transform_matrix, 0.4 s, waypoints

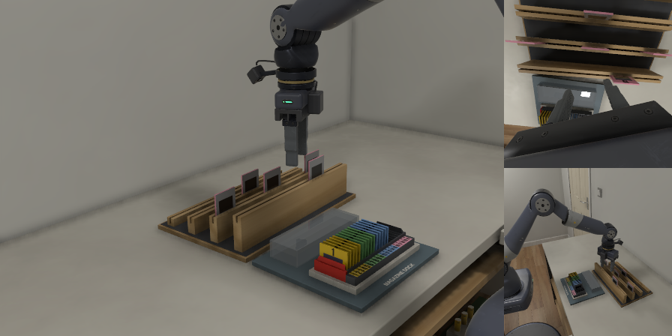R 612 -18 142, 0 0 -100, 54 -84 0, 56. Base. Camera -107 641 458, 75 -58 -33, -62 -78 -3
matrix: 0.839 0.543 -0.004 0.612 0.543 -0.839 0.001 -0.018 -0.003 -0.003 -1.000 0.142; gripper: 0.056
base: 0.000 0.000 0.000

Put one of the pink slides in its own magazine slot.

matrix: 0.980 0.197 -0.007 0.670 0.197 -0.980 -0.002 -0.013 -0.007 0.001 -1.000 0.133
